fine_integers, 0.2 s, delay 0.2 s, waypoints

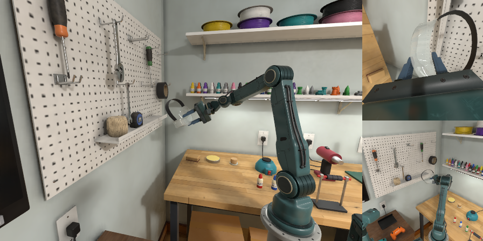R 425 -316 333, 88 -2 -48, 47 25 85, 46. Camera 260 576 509, 21 -96 -20, -98 -22 1
42527,-31626,33324,13392,17042,7673,4563

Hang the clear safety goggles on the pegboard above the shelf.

47010,-27777,40510,12887,14363,12226,3576
